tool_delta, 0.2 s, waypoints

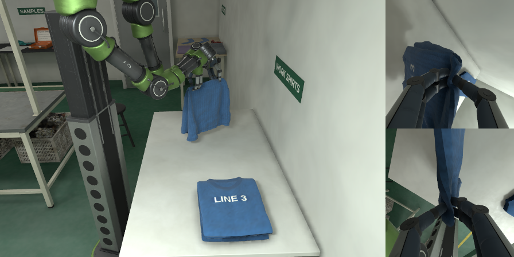R -7 555 1455, -11 99 9, 61 14 -78, 2, tips 0 -14 144, 12 4 146, -12 5 146. L 136 555 1569, 38 81 -44, 49 -58 -65, 1, tips 0 10 144, 12 -9 146, -12 -8 146. Base. Camera 927, -1 49 87, 100 3 0

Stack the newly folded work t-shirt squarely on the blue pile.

R499499500500500500499t500528484i500476485m500476486 L500500499500500500499t500472483i500523487m500525486 B505478432
